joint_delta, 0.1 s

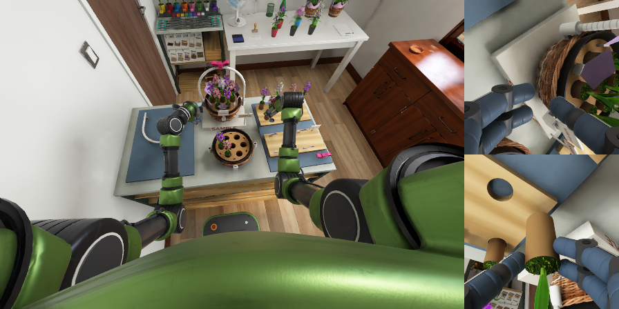R joints 11 17 100 -6 -70 -134, 667 -293 137, 34 32 -89, -68 73 0, 24, tips 0 -22 145, 12 19 146, -12 21 147. L joints -6 7 112 36 -49 141, 652 85 192, 55 -26 -79, 61 -51 60, 13, tips 0 16 145, 12 -14 146, -12 -15 146. Torso joints 658. Base. Camera 97 -9 804, 44 -6 -89, -13 -99 0

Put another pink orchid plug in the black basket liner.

R458479580560442434485t500507498i500494498m500492498 L500500500500500500501t500501500i500500500m500500500 B500500500
